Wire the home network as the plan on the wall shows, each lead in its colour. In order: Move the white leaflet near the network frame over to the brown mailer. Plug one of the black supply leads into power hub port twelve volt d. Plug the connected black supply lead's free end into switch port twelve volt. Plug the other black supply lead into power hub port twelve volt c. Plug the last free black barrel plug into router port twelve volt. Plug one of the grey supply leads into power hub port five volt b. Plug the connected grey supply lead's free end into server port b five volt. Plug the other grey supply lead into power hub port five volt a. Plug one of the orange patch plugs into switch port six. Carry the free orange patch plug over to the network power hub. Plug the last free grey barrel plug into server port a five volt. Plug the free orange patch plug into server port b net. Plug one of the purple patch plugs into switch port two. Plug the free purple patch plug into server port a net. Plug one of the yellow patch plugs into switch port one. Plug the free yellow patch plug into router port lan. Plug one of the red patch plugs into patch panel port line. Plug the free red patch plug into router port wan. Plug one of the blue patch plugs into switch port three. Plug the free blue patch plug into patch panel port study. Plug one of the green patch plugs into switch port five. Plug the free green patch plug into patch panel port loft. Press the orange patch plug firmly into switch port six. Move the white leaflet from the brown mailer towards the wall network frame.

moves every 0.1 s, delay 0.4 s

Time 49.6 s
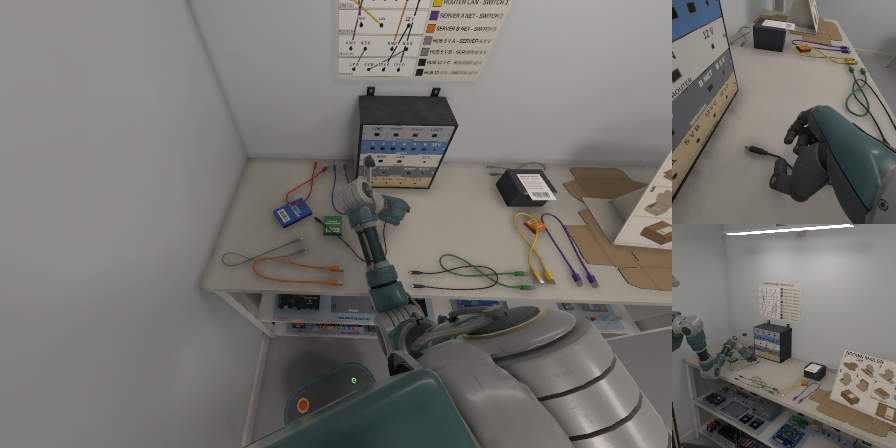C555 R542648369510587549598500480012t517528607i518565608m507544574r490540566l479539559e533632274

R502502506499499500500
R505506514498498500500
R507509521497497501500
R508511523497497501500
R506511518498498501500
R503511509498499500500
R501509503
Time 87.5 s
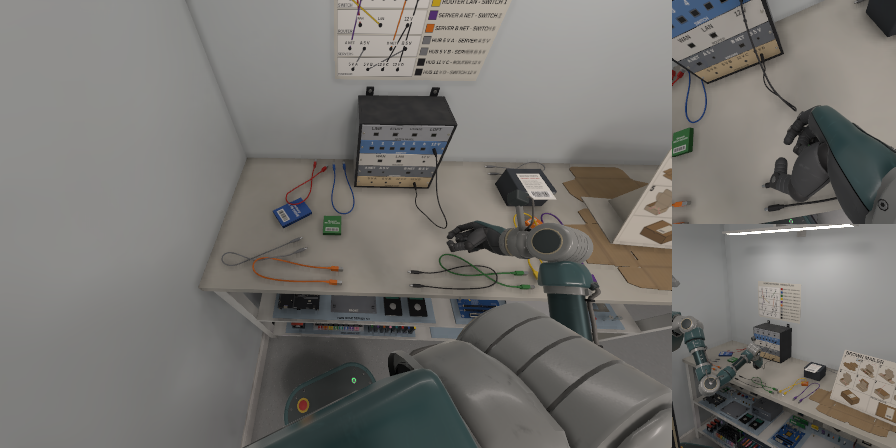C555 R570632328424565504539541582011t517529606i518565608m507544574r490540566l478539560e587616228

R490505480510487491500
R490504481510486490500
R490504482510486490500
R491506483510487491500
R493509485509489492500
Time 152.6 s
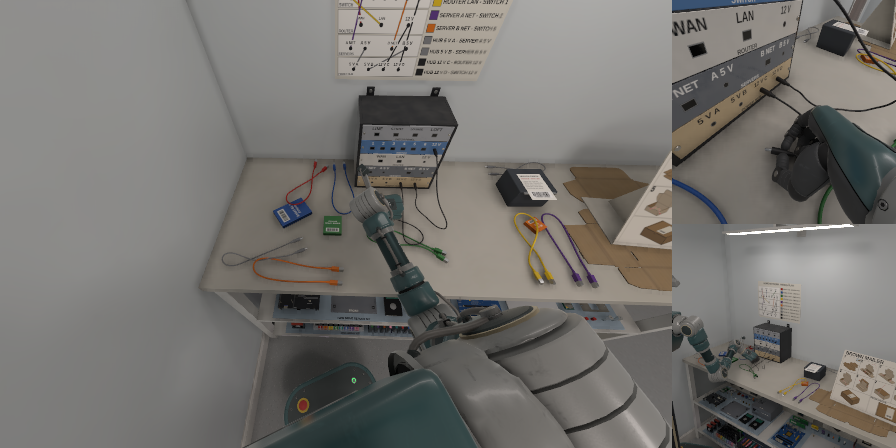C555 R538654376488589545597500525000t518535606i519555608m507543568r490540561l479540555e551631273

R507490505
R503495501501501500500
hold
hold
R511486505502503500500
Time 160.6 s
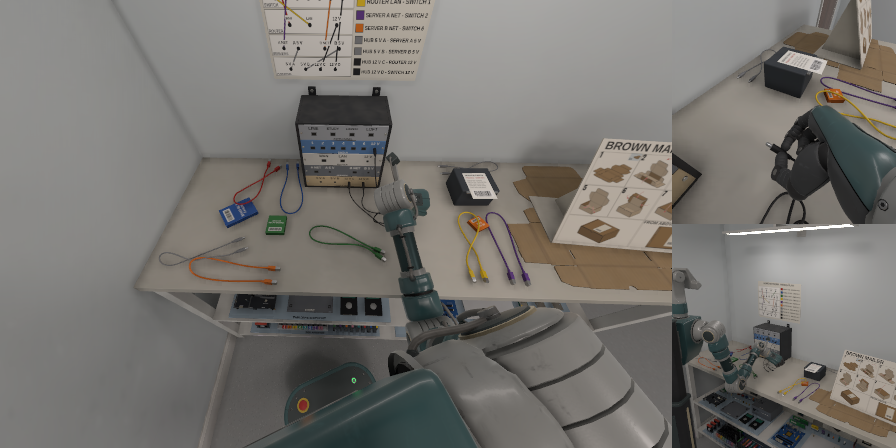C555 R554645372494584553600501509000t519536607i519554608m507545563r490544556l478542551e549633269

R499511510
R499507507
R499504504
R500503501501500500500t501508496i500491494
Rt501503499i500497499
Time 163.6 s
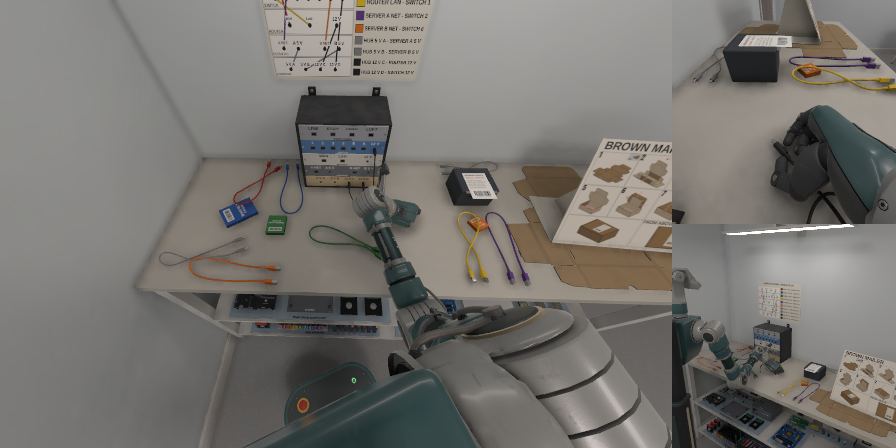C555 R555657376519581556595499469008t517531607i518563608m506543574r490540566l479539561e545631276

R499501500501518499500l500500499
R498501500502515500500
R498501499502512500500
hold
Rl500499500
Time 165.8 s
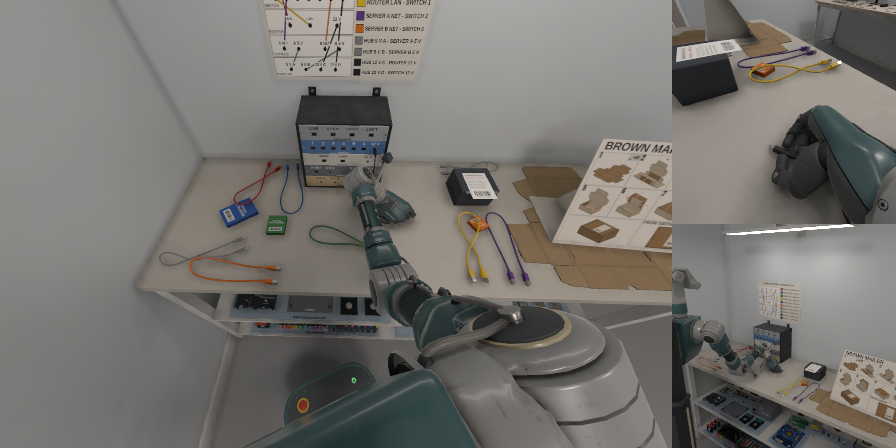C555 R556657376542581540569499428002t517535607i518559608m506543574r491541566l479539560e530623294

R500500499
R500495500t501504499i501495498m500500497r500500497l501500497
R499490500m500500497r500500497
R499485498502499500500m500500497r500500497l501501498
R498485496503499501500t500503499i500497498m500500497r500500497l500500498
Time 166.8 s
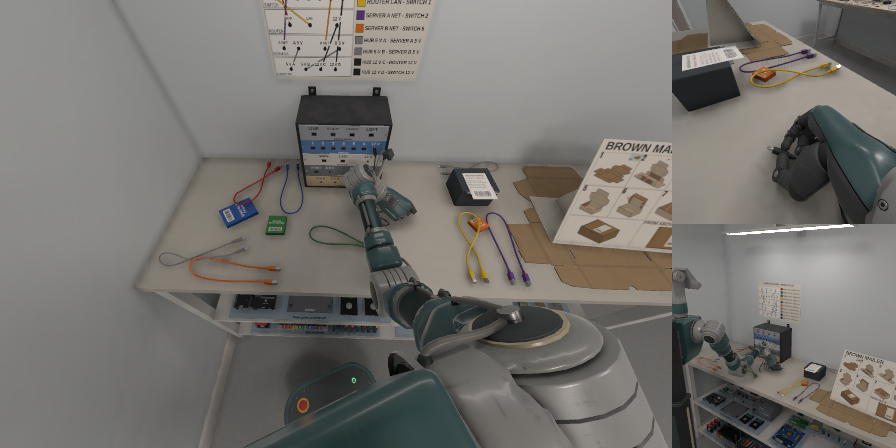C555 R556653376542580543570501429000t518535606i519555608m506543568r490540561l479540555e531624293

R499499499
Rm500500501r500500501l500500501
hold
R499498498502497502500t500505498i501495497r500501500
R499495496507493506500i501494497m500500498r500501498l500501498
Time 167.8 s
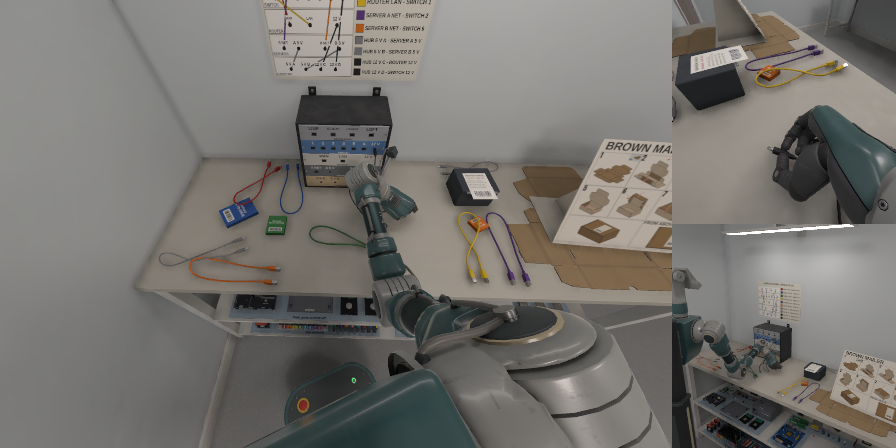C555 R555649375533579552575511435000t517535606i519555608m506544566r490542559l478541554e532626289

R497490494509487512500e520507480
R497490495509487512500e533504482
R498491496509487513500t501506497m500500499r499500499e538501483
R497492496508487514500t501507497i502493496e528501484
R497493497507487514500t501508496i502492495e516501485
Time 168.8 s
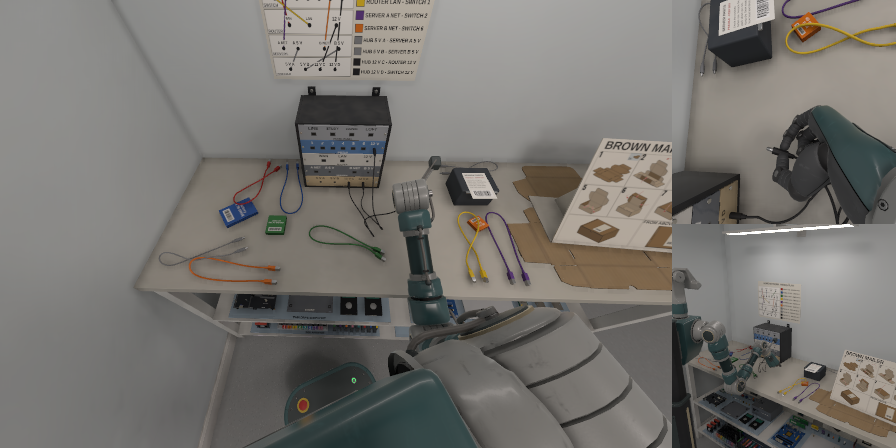C555 R550639372470558576577561484000t518535606i520554609m506545563r489543556l478542551e549633267

R496496501502492519500
R496495501502492519500
R496495501501492518500
R496495501501492518500
R496496501500492519500
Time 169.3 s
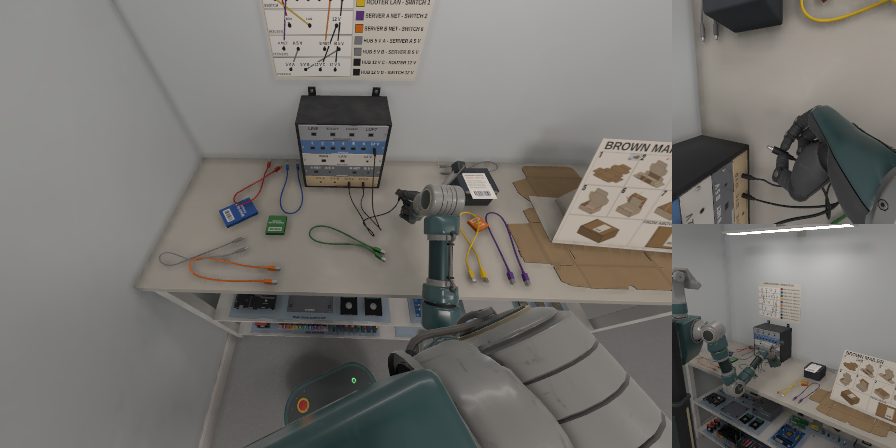C555 R547636372443538573556583500000t518535607i519554609m506545563r490543556l478542551e551634263

R496496501500492519500
R495496502500492519500
R495496502499492518500
R495497502498492518500
R495496502498492519500
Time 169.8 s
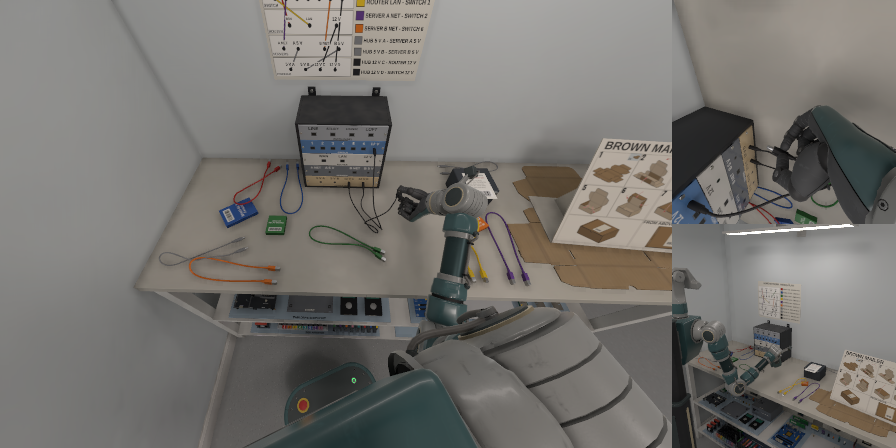C555 R544633373424515564525597506000t517535607i519554609m506545563r490543556l478542551e551633266

R495496501498492519500
R495496501497492516500
R495497501497494513500
R497498500498496509500
R498499499
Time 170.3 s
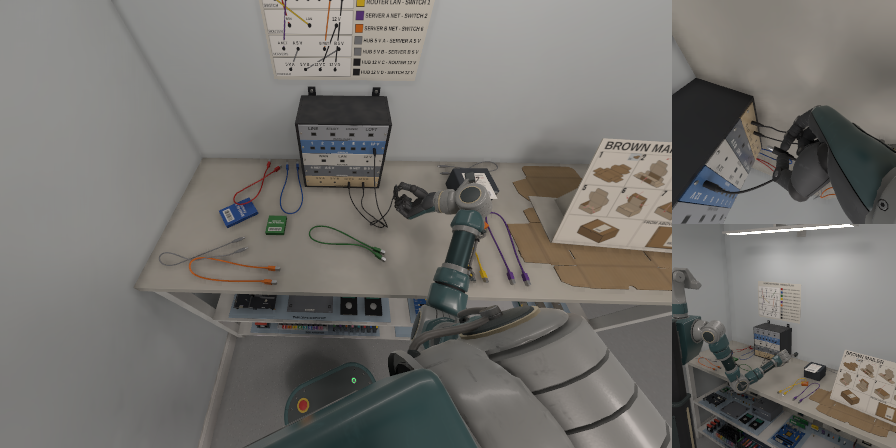C555 R542630374415489552491599505000t517535607i519554609m506545563r490543556l478542551e551631273

hold
hold
hold
hold
R499499500
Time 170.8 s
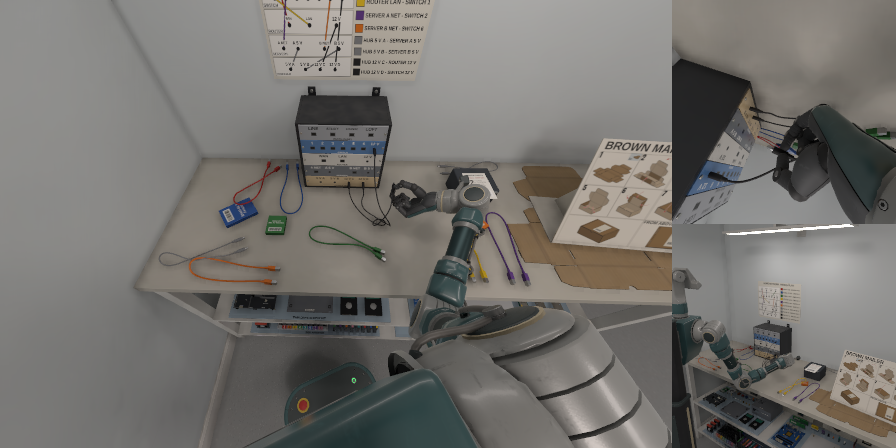C555 R540629374414477546474597501000t517535607i519554609m506545563r490543556l478542551e551630278

R497500505501499500500
R495500511502497500500
R492500517502496500500
R489499520503496500500
R485499518503496500500
R483499514503495499500
R482498510502496499500
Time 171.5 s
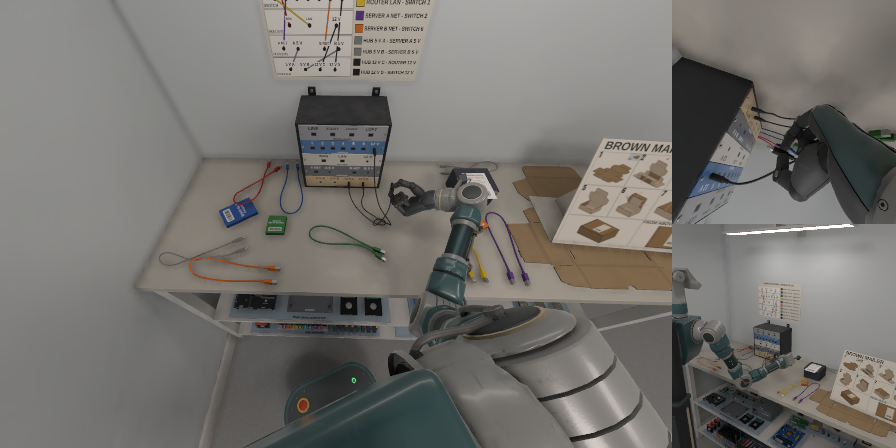C555 R539629377414476544474597501000t517535606i519554609m506545563r490543556l478542551e552629280

R482497507502496500500
R481497506502497500500t501505498i501494496
R482495506502497500500
R485494506
R488492505
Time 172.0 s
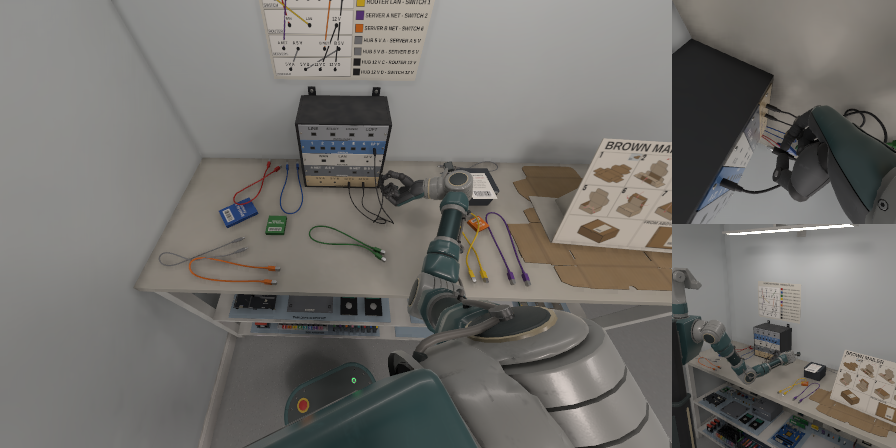C555 R532629385410475536474597504000t517535606i519554609m506545563r490543556l478542551e551625289

R491492503
R493493502
R496496501
hold
hold
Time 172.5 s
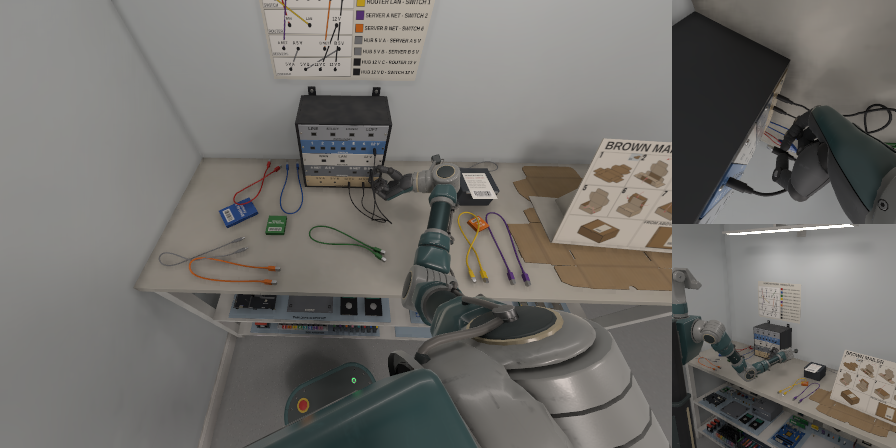C555 R524627389409474532474596505000t518535607i519554609m506545563r490543556l478542551e548623292

hold
hold
hold
hold
R499499502500501500500
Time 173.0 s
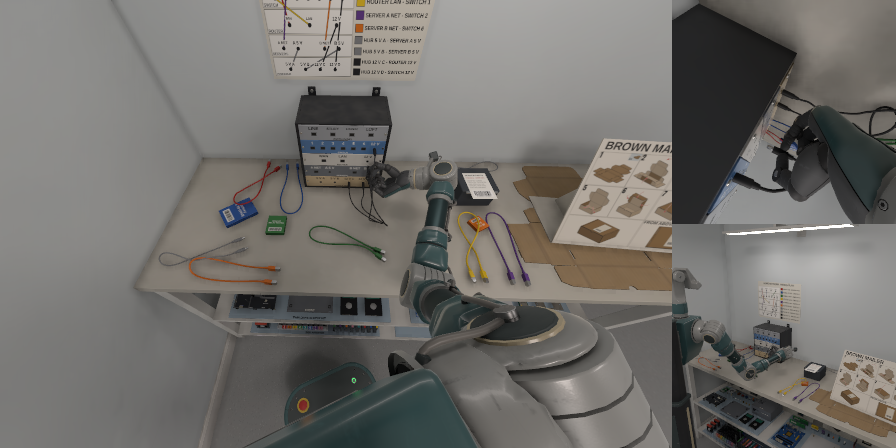C555 R523625390409474532474596505000t518535607i519554609m506545563r490543556l478542551e547623293

R500499505501502500500
R500498507501503500500
R500498507
R500498506
R500499505
R500499504
R500499504499500499500
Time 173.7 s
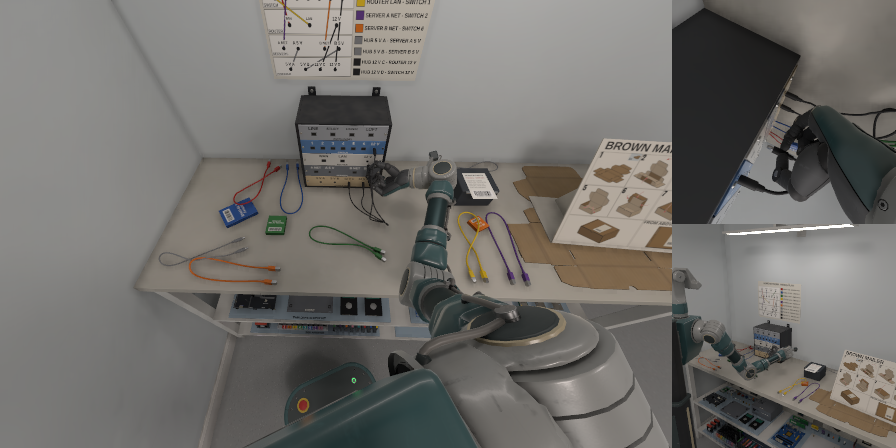C555 R523625392410473534474596506000t518535607i519554609m506545563r490543556l478542551e547622294

R500499502498500499500
Rt501506497i501494496
Rt502507496i501493495
Rt502508496i502492495
Rt501507497i501493496
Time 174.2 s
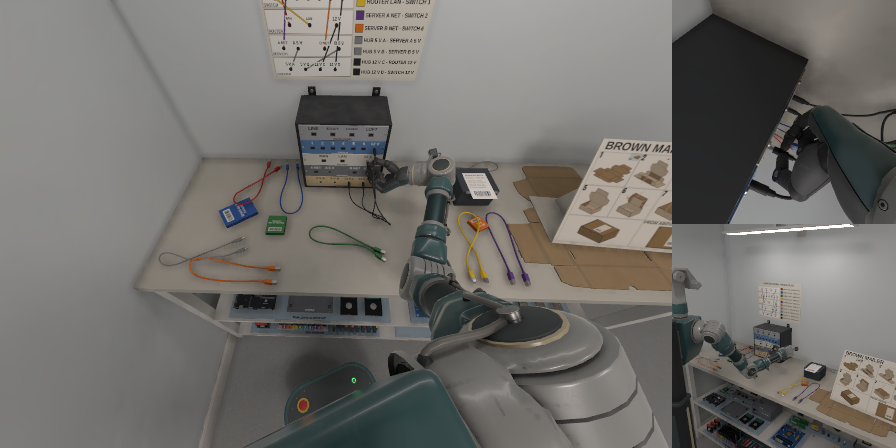C555 R523625395410474535474596505000t518535607i519554609m506545563r490543556l478542551e547620297

Rt501508496i500492495
Ri500491494
Rt502506497i502493496
Rt501505498i501494497
Ri501494496
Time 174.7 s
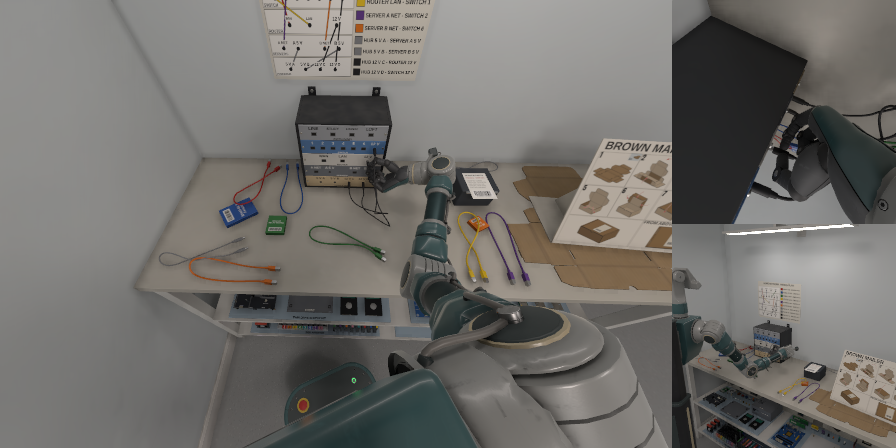C555 R523626395410475535475597504000t518535607i520555609m506545563r490543556l478542551e547620297

Rt501506497
Rt501505497
R500499499500500501500t501506497
R499499500499500506500t502510495i502491494m500500501r500499501
R499499502498501512500t502513493i502488492
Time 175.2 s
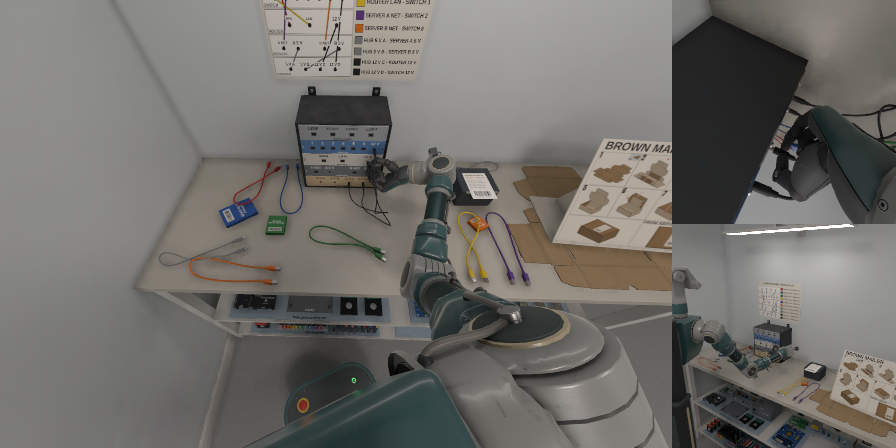C555 R523625395410475535475597504000t517535607i519554608m506545563r490543556l478542551e547620297

R499499503497500517500t502515492i503486491
R500499504497499518500t503518490i503484488r500501499
R500498504497498518500t504520488i503481486m500500499
R500498503497498518500t505522486i504480484
R501499504497498518500t506524483i506478481
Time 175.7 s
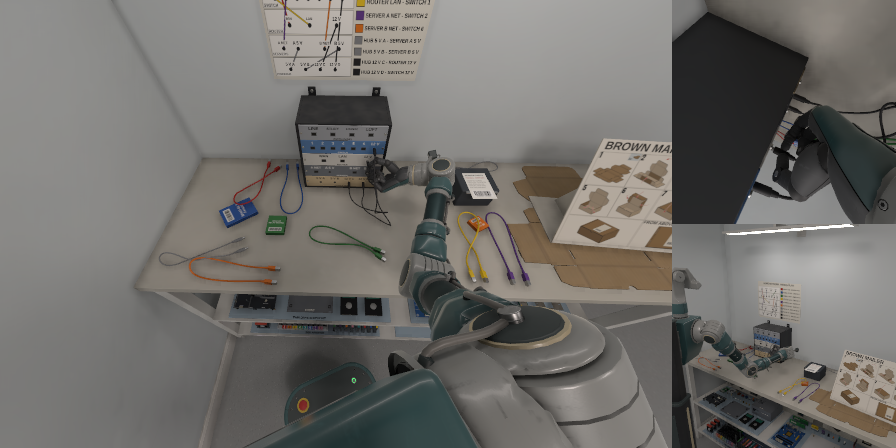C555 R523625396412468536467594503000t517535607i519555608m506545563r490542556l478542551e546620298

R501499505498498517500t506525483i506477480
R501498505499499507500
R502498505499500494500t506524483
R503498504499500484500
R503498503500501482500
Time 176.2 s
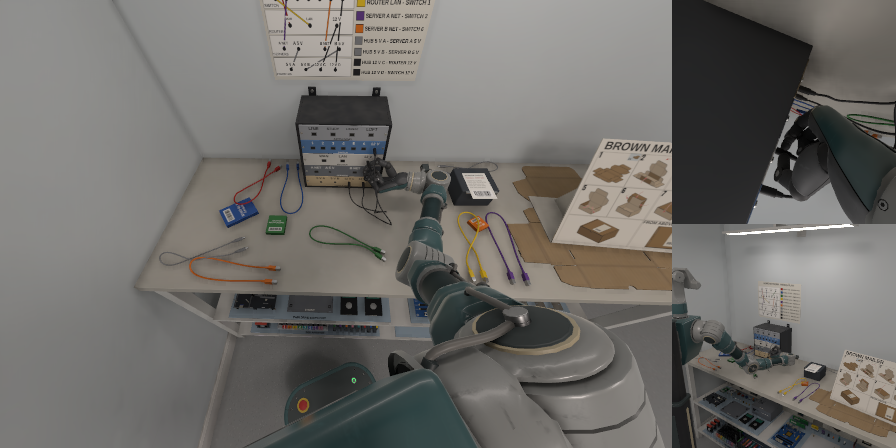C555 R524625397425444536439579496000t516536607i519555609m506545563r490543556l478542551e546616304

R503499503500501481500
R503499503500501482500
R503499503500501487500
hold
R503500503
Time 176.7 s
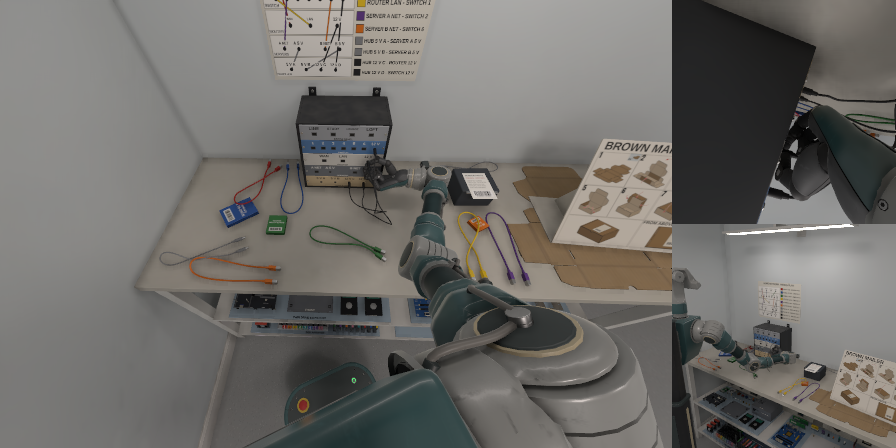C555 R523624399420452536446584493000t516537606i518555610m506545563r490543556l478542551e548614305

hold
R503500503500500499500t507522484i507476478
R503500502504502495500
R502500500509503491500
R502500499510504490500
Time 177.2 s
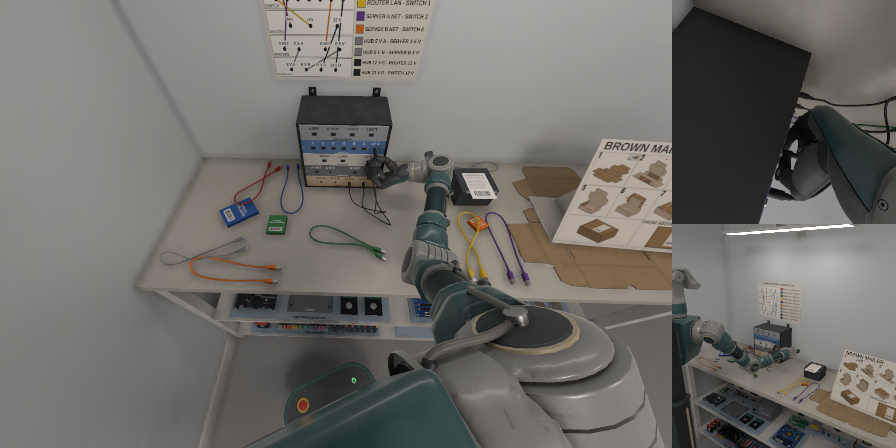C555 R523625399413466536462592494000t515538606i518555610m506545563r490543556l478542551e548615304

R501500497508503492500t506520487i506478482
Rt502509495i502490493
R502499497502501498500t499500500i500501500
Rt499499500
Rt500498500i500502500
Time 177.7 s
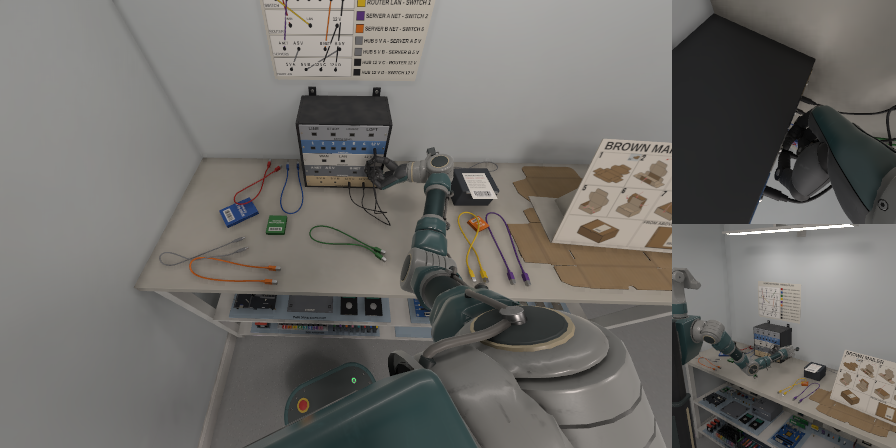C555 R523625398411472536471596504000t516537606i518555610m506545563r490543556l478542551e548618300

R499499498t500497499i500502499
Rt500495500i499505499m500500501r500500501
Rt501494501i499507499m500499505r500500503l500500503
Rt501497501m500498507r500498506l501498505
Rt501499500i500502499m500499507r500496505l501497504
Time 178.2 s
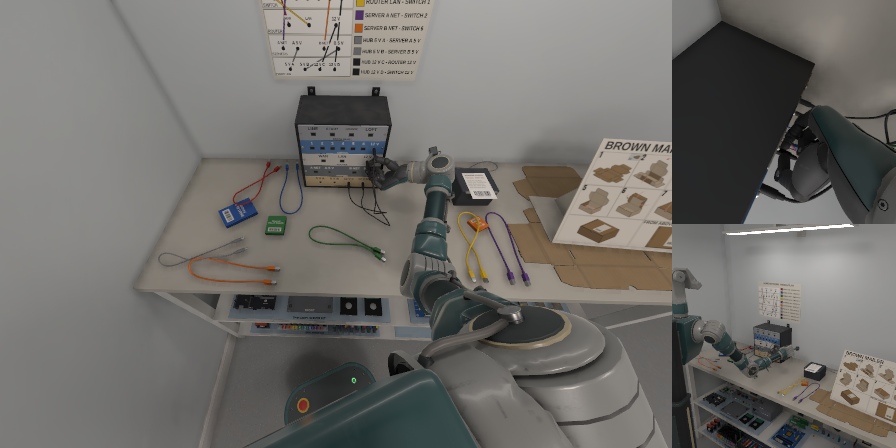C555 R523625397411473536474596507001t516536606i518557610m506545563r490543556l478542551e547620298

Rm500500506r500498505l501498504
R502500497r500499504
R506501494r500500502
R510502488m500500501r500500502l500500502
R511502483m500500501
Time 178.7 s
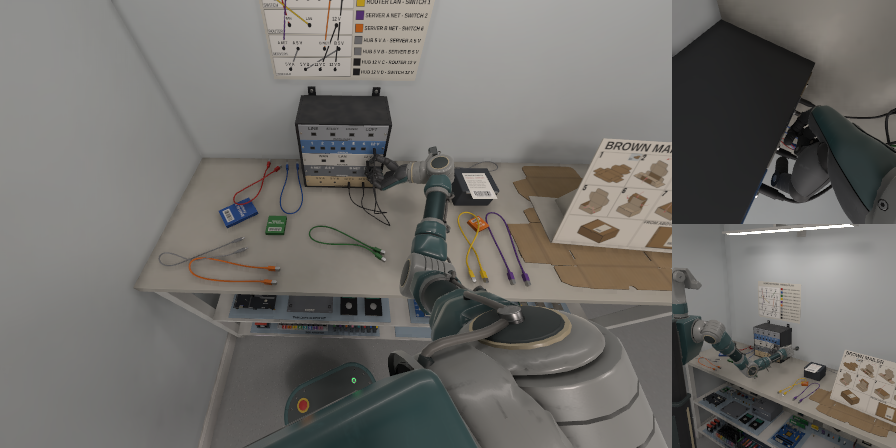C555 R523625397411473536474596507009t517531607i518564608m506543570r490540562l479539556e547620298

R508502479
R504501477
R502500475
R502500475
R501500479
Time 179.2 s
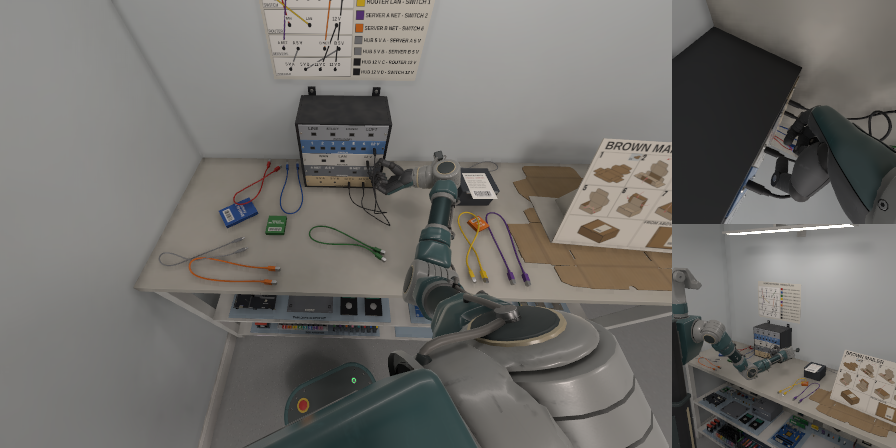C555 R527626393411474537474596507009t517531606i518564608m506543574r490540566l479539559e549621295

R501500483
R500500490
R500500495
hold
hold
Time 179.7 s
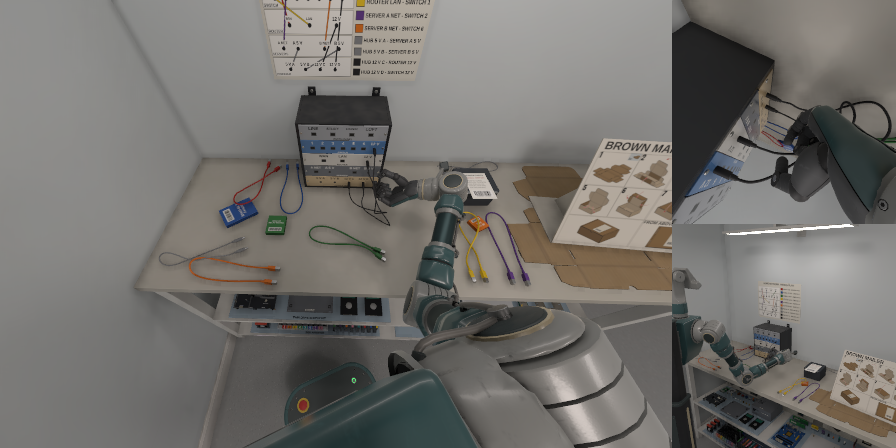C555 R528627382411474537474596507009t517531606i518564608m506543574r490540566l479539560e548627285

R507498499t500496500i499503500
R516498498
R525497498i500502500
R529496497
R531492494
R530486489
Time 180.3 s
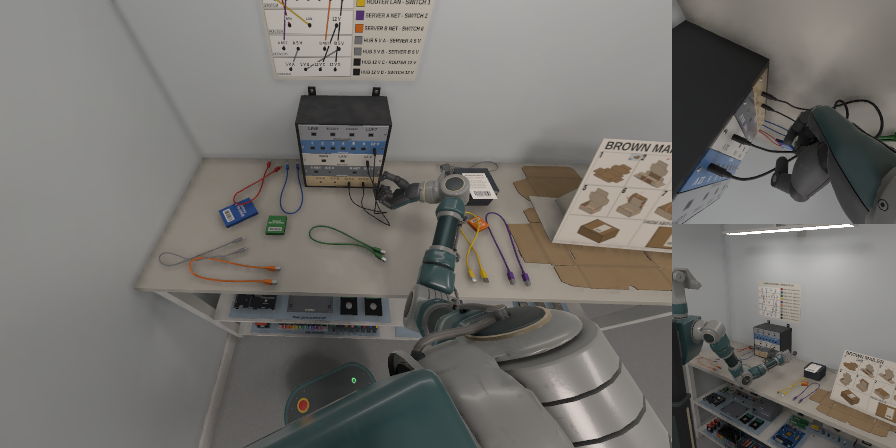C555 R529627380411473536474596507010t517530606i517565608m506543574r490540566l479539560e549628283

R524476480e527497488
R517467473e534499476
R512461467e537498471
R509459466e534496473
R508459466e534492473
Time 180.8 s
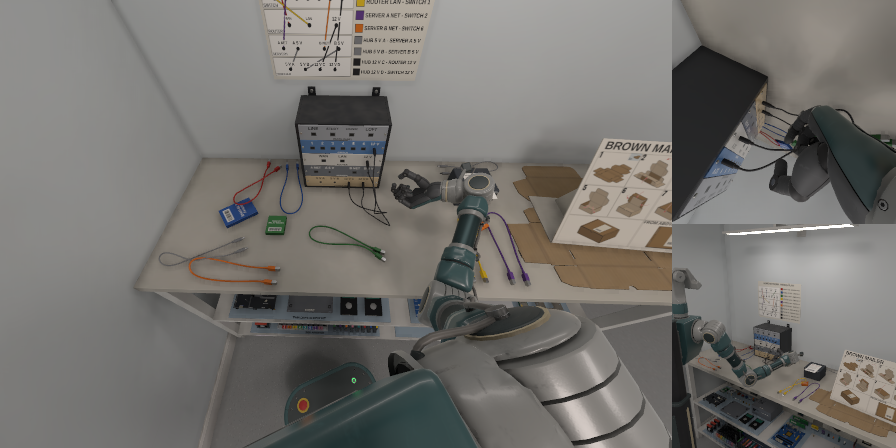C555 R544624378411474536474596507014t517527606i517567608m506543574r490540566l479539560e557626284

R508460466e527492477
R509459466e526490479
R508461467e525489480
R507467472e520490485
R505475478
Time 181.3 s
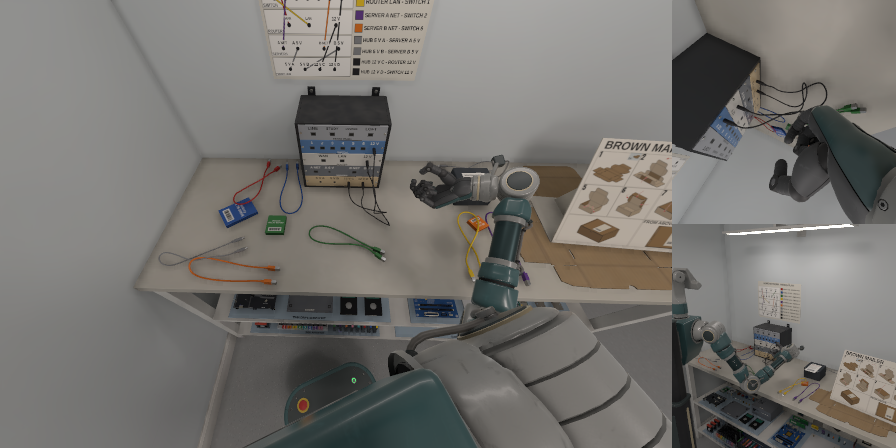C555 R550605363411474537475596506014t517527606i517567608m506543574r490540566l479539560e574624270

R502486488
R500494496
hold
hold
hold
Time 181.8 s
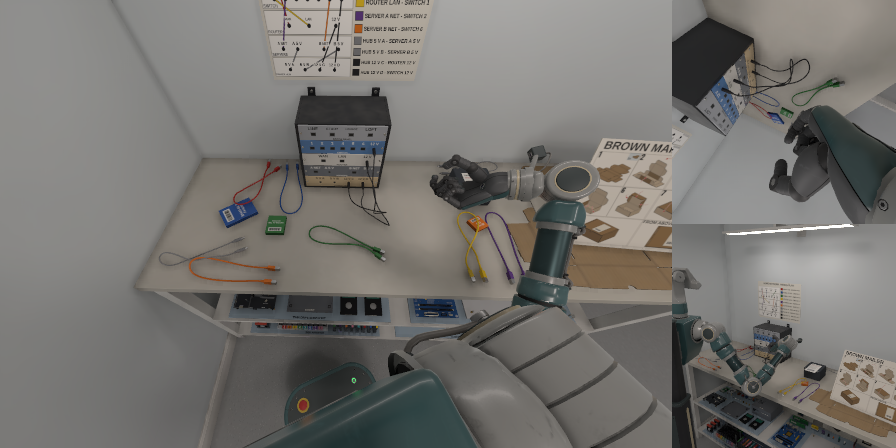C555 R554588348411474537474596506014t517527606i517567608m506543574r490540566l479539560e584620261

hold
B499499502
B495495506
B489489514
B483483521
B477477529
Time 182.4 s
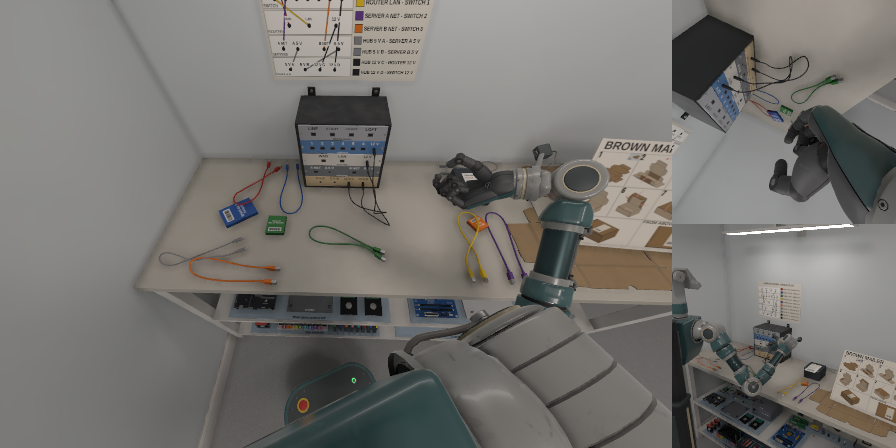C555 R555587347411473536474596506014t517527606i517567608m506543574r490540566l479539560e584620261

B472471535
B467465542
B463460548
B459456553
B456453557
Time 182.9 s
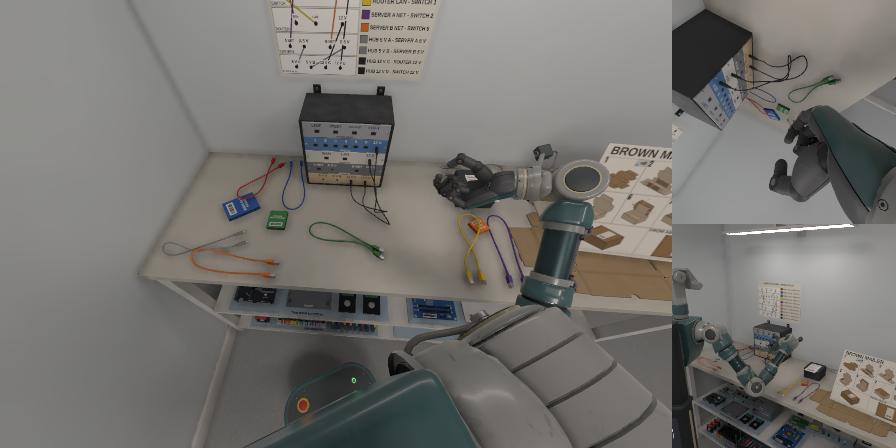C555 R555587347411473536474596507014t517527606i517567608m506543574r490540566l479539560e585620261

B454450560
B452447564
B451444566
B450443567
B450444567
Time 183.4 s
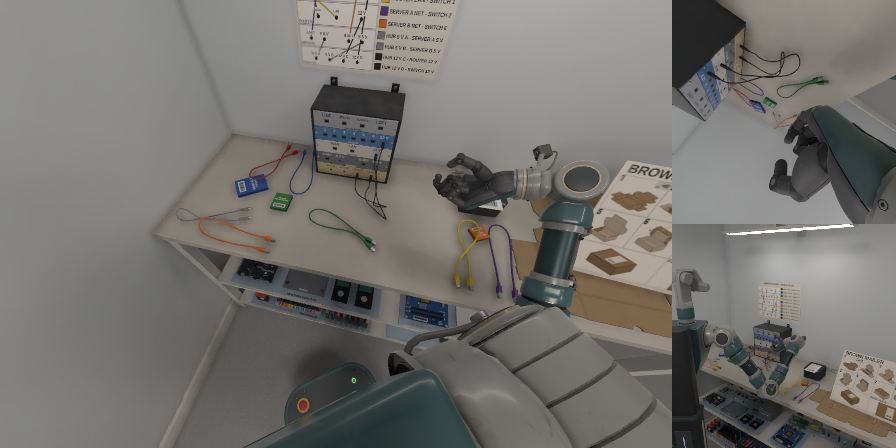C555 R555587348411473536474596506014t517527606i517567608m506543574r490540566l479539560e585620261

R499500499 B450445566
B451446565
B453448562
B455451559
B458454555
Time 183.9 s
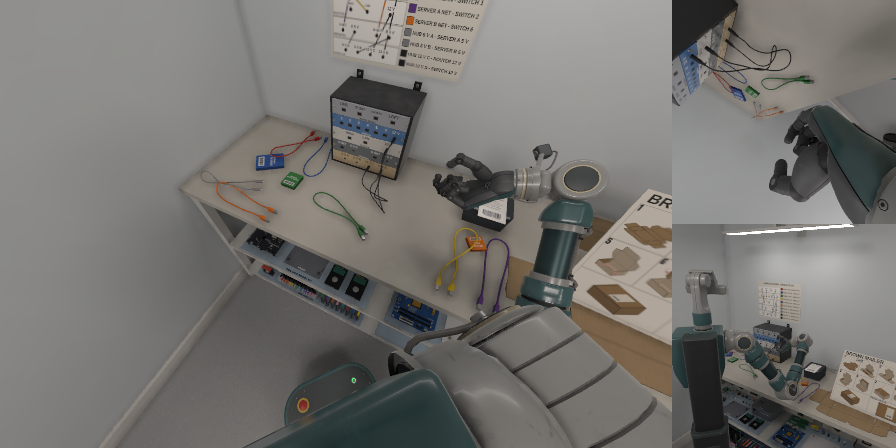C555 R555587348411473536474596507014t517527606i517567608m506543574r490540566l479539560e584620262

B461458551
B465463546
B469468540
B474473533
B480479526
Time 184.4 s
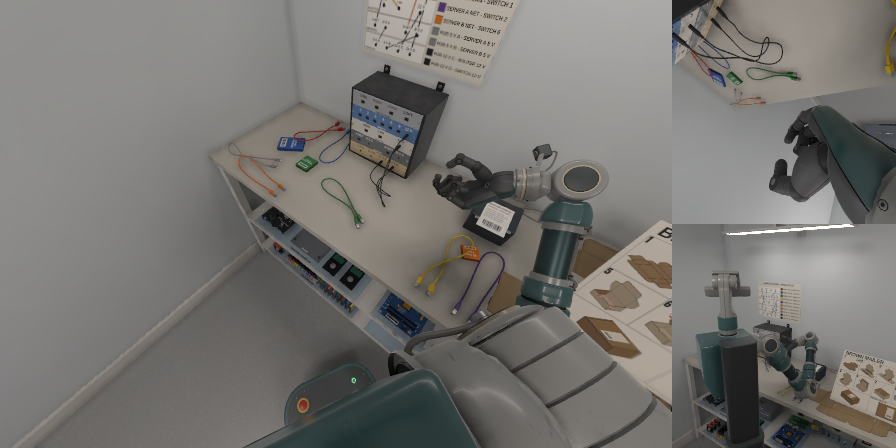C555 R555587347411473536474596507014t517527606i517567608m506543574r490540566l479539560e584620261

B486485518
B491491511
hold
hold
hold
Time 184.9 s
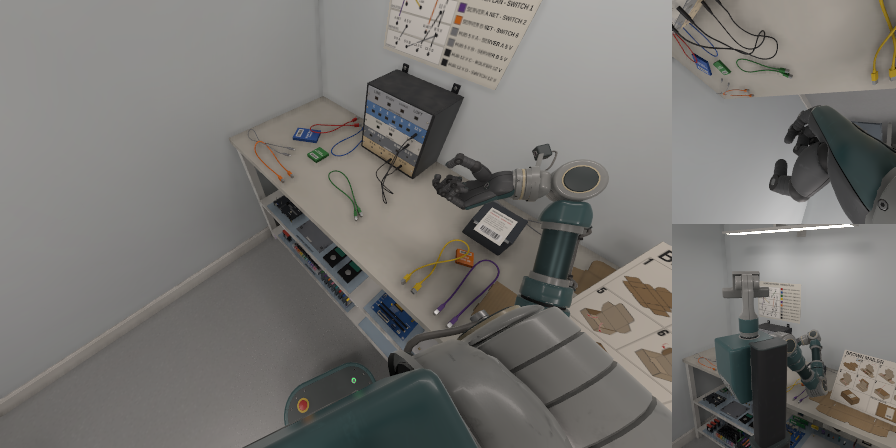C555 R554587347411473536474596507014t517527606i517567608m506543574r490540566l479539560e584620261

hold
hold
hold
hold
hold
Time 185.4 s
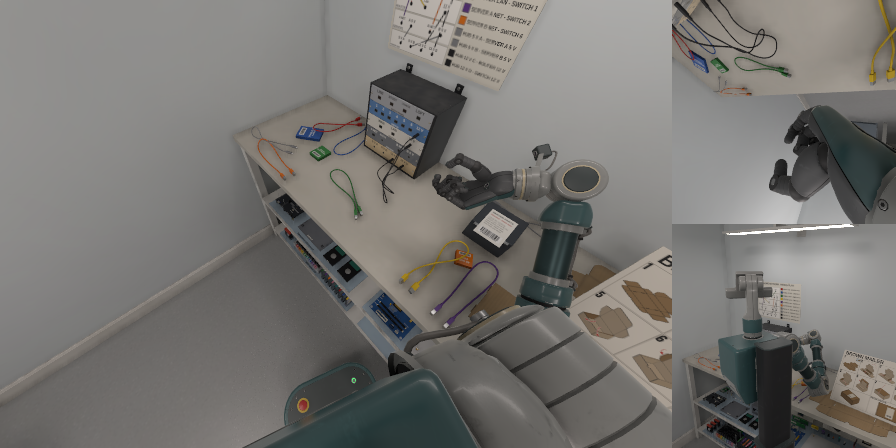C555 R554587347411474536474596507014t517527606i517567608m506543574r490540566l479539560e584620261

hold
R500500500501500500500
R503500503503500499500
R507501506505501498500
R510502509508501496500
R513504512510501495500
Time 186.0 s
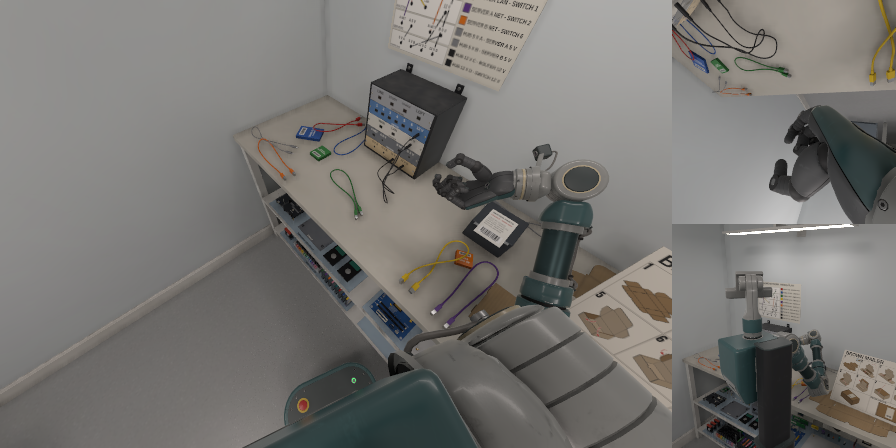C555 R555587347411473536474596507014t517527606i517567608m506543574r490540566l479539560e584620261

R517505515512502493500
R520506517514502492500
R524507519516502490500
R527510520518502488500
R529512521519502486500
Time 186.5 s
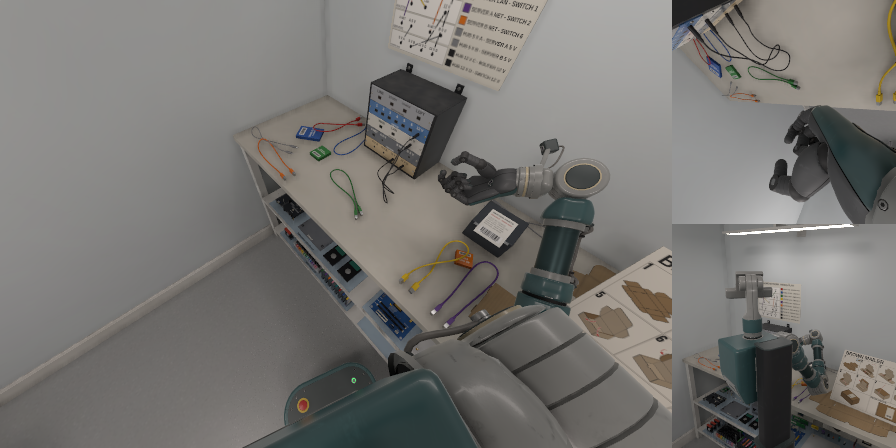C555 R560588352410474534480596519014t517527606i517567608m506543574r490540566l479539560e585619263

R531515521519501483500
R534516520519501481500
R536519519519501479500
R537521517518500477500
R537523515517499475500e506491510
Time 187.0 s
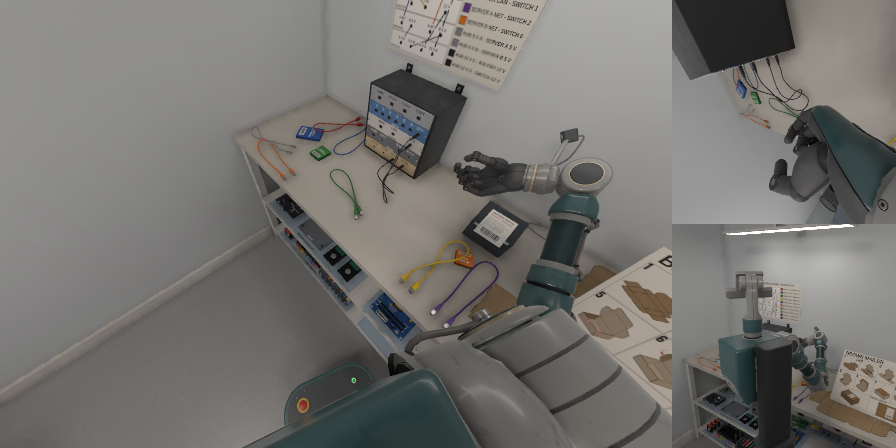C555 R573594363406483530499588548014t517527606i517567608m506543574r490540566l479539560e586617267

R538525513516498474500e505491511
R538527510515497474500e505491511
R538528508513496473500e506490510
R538529505511496472500e506490510
R537529502509495472500e505490509
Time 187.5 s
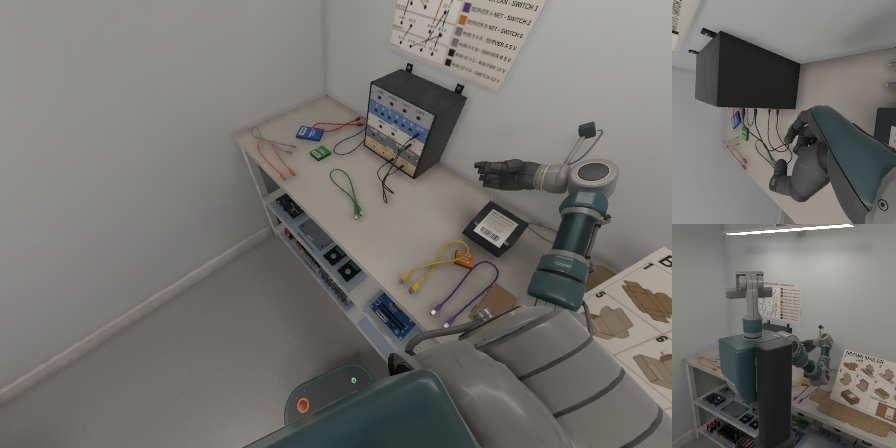C555 R592606372405512528529562573014t517527606i517567608m506543574r490540566l479539560e590612272

R534528499508494473500e505490509
R532527497506493474500e505490509
R530525496504492476500e505489509
R527523494503492478500e505490508
R524521493502492480500e504491507
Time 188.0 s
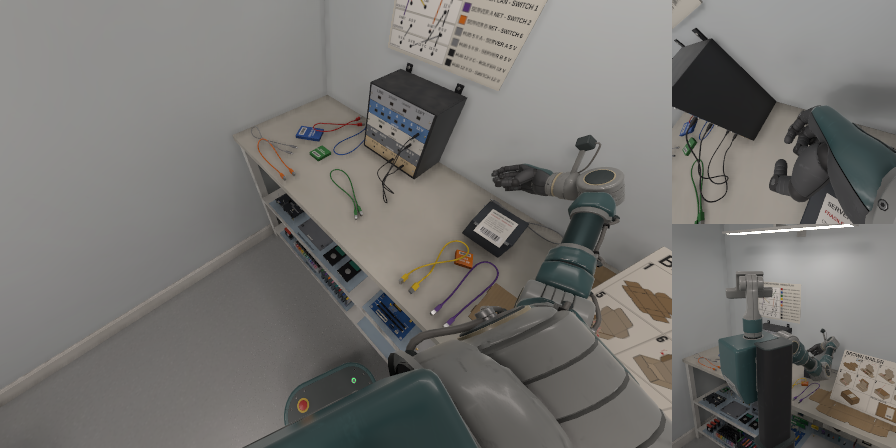C555 R613622376417549526543529585014t517527606i517567608m506543574r490540566l479539560e593607277

R521519493501493482500e504492506
R517516493501494485500e503493506
R514512493501495487500e504494505
R510509494500495490500e502494505
R507506495500497493500
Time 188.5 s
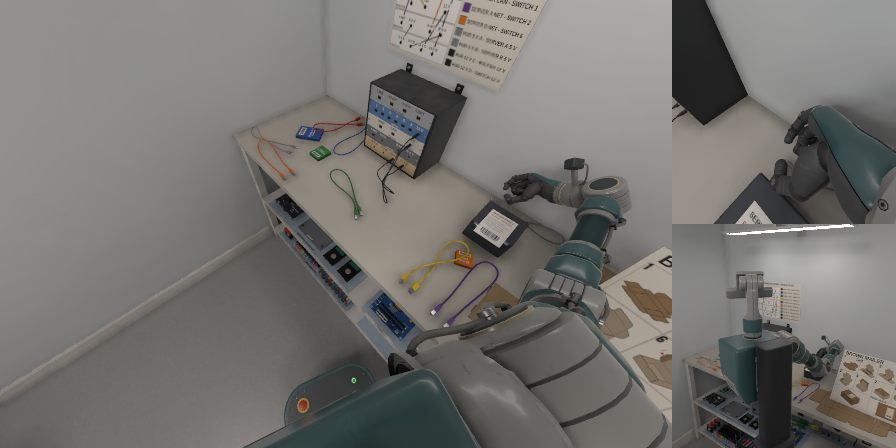C555 R628636373438576519537507592014t517527606i517567608m506543574r490540566l479539560e595603280

R503503497500498496500
hold
hold
R499499498
hold
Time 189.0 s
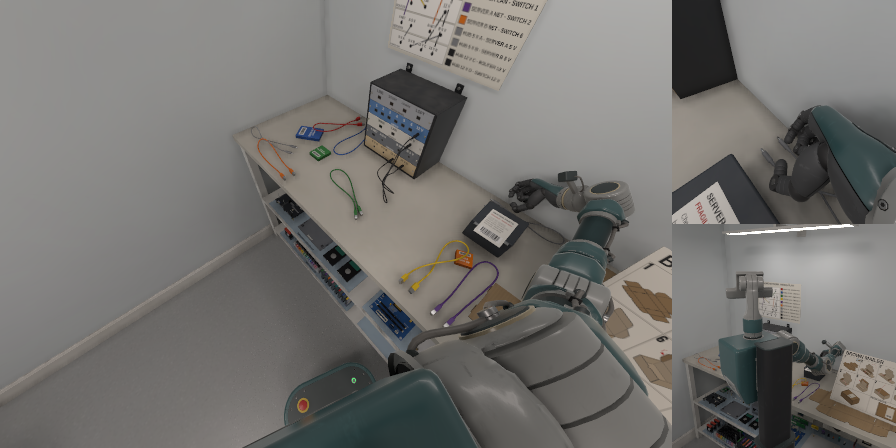C555 R635642371452586516531500595014t517527606i517567608m506543574r490540566l479539560e596601281

R498500499
R495505501
R491512503500501499500
R487518505499501498500
R485521506
R486520505500500499500
R489518502500500499500
